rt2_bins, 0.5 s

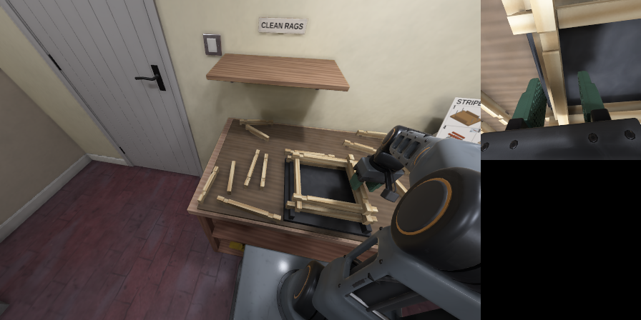R 392 -161 943, 0 0 -100, -6 100 0, 42. Base. Camera 17 182 1398, 66 13 -74, 20 -98 0

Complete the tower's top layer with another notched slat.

0 107 205 143 127 128 200 142 128 128 128
